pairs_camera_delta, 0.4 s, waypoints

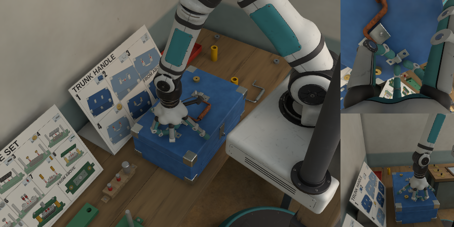R 8 63 1351, 6 66 75, -57 64 -52, 28, tips 0 -22 132, 111 -36 131, 13 18 133, -13 17 132, -111 -36 131. Base. Camera 1213, -5 -66 -75

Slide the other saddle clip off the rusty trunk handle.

position x=+0 y=-4 z=-4 grip=+1 thumb thumb_x=+0 thumb_y=+0 thumb_z=+0 index index_x=+1 index_y=-1 index_z=-1 middle middle_x=+0 middle_y=+0 middle_z=+0 ring ring_x=+0 ring_y=+0 ring_z=+0 little little_x=-3 little_y=-1 little_z=-3 | base forward=+0 left=+0 turn_left=+0.0
